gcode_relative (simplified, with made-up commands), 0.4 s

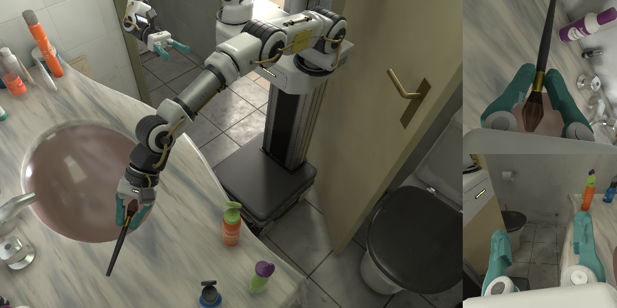R 353 -129 247, -8 99 -7, 97 10 24, 72. L 762 246 227, 67 22 -71, 59 -74 33, 10. Camera 821 622 859, -42 -45 -79, -73 68 1

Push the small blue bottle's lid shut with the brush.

T2 G91 G1 X-9.8 Y29.1 Z25.7 A-23.0 B-1.6 C25.6 S0.0
